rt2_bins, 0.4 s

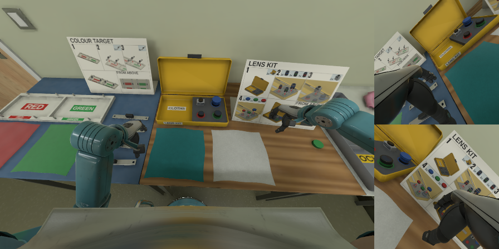R 470 -402 93, 0 0 -100, 100 -6 0, 62, tips 15 8 124, 21 85 125, 4 85 126. L 370 184 112, -4 0 -100, -100 0 4, 96, tips 15 12 123, 21 -106 124, 4 -106 125. Base. Head 0 55. Camera 139 0 556, 57 0 -82, 0 -100 0

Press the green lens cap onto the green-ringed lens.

0 109 58 119 128 128 125 91 128 128 128 128 128 128 128 128 128 128 128 128 128 128 128 0 128 128 128 128 128 128 128 128 128 128 128 128 128 128
